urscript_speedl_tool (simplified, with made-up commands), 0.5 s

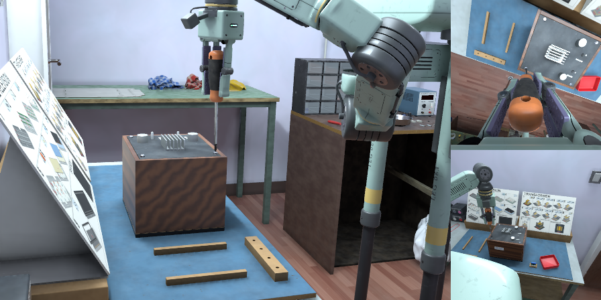R -9 132 1082, 0 100 0, -60 0 80, 29. Base. Camera 441, 1 24 97, 100 -4 0

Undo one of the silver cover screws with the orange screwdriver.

speedl(in_tool([0.001, -0.002, -0.001, -0.01, 0.00, 1.95]), a=5)
rq_move(255)
set_base([0.000, 0.000, 0.000])
